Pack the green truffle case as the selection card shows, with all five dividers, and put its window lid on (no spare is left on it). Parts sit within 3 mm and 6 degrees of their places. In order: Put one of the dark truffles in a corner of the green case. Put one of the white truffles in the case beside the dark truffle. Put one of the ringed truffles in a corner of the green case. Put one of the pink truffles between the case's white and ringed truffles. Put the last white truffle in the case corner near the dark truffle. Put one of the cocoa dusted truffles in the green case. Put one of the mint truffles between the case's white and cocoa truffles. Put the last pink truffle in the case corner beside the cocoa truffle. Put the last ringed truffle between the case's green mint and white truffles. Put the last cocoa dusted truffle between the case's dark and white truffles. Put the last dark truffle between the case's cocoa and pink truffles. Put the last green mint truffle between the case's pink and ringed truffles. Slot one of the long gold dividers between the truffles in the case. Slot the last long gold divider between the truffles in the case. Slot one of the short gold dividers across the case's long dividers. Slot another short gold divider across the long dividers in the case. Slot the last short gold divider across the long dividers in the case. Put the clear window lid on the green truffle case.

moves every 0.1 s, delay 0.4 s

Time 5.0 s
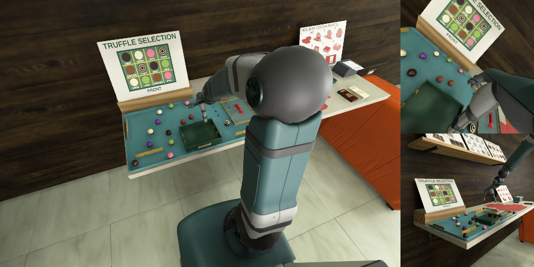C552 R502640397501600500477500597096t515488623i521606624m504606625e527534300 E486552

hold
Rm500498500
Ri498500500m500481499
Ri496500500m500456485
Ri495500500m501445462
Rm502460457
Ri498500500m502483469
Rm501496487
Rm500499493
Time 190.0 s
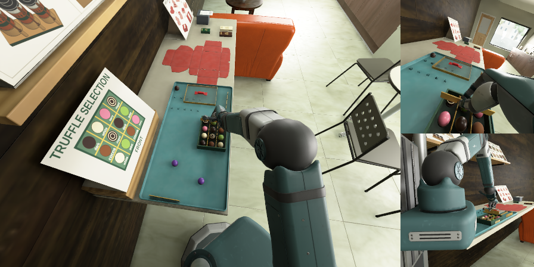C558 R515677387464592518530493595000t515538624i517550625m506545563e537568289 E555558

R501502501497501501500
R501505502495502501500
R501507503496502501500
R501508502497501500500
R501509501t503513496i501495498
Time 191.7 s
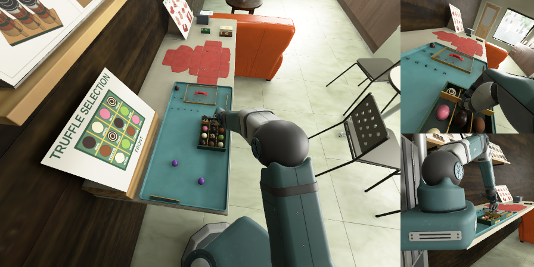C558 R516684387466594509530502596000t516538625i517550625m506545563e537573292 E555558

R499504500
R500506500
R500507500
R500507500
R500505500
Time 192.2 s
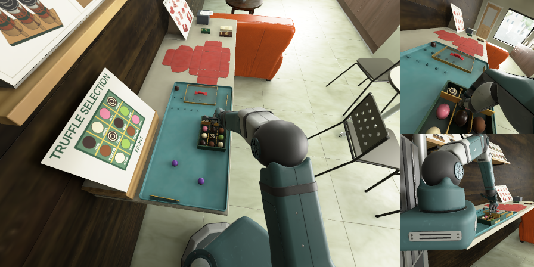C558 R516685387467594508528502596000t516538625i517550625m506545563e537573292 E555558

Rt502510497i500497499
R500501499t501503499i500499500
Rt500499500i500501500
Rt500497500i500503501
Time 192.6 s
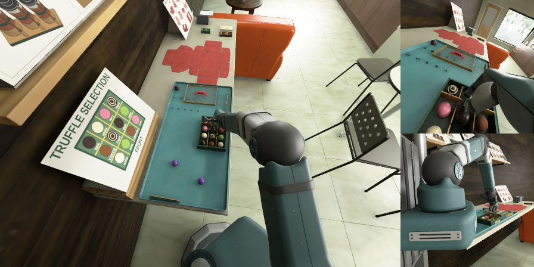C558 R516688387467594508528502596000t516538625i517550625m506545563e537575293 E555558

Rt500495500i499504501
Rt500493499i498515501m500499505
Rt500495500i499510500m500498507
Rt500501500i500504499m500499507
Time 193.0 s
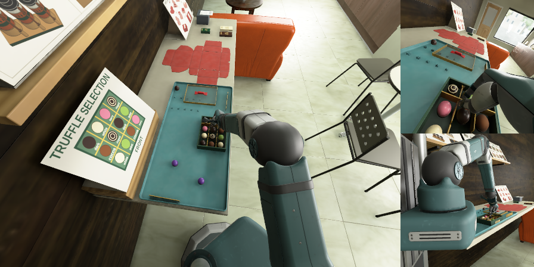C558 R516688387467594508528502596000t516537625i517551625m506545563e537576294 E555558

Ri500499499m500501504
Rm500500502
Rm500500502
Ri500499500m500500502
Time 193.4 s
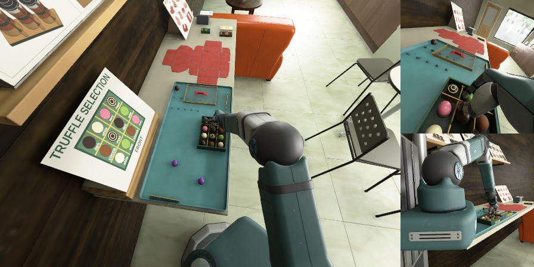C558 R516688387467594508528502596007t515531624i516561626m506544568e537576294 E555558

Rm500500502
R500499500
R501493500m500499501
R500486500501499500500t499495500i499506500m500499501
R499481501502498499500t499489500i499512500m500500501
R498480502503497498500t500490500
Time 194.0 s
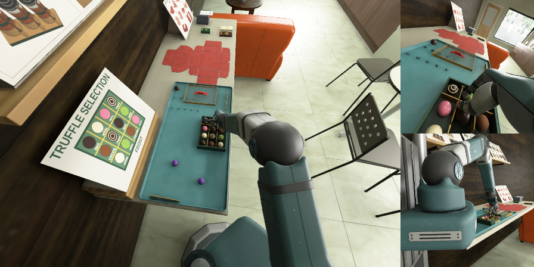C558 R516688387467594508529502596003t516534625i516559626m506544573e537576294 E555558

R495487505506494497500
R492495508510492495500i500502500
R490499509513490493500
R489499509514490493500
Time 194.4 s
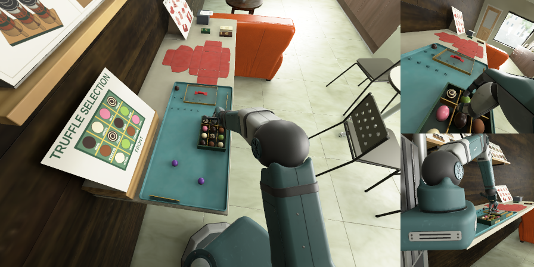C558 R516682387468594510527499596013t515527625i515567626m506544574e537572292 E555558

R489499509514491493500
R490500509514491492500
R490500509514491492500
R489500509514492492500
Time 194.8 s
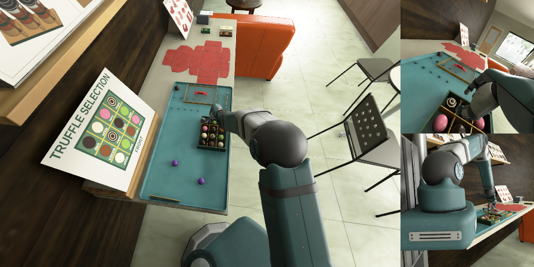C558 R513679391475594521513482597019t515523625i515571626m506544574e536572291 E555558

R489500509514492492500
R490500509514493492500
R492500506511495494500
R495500504507497496500
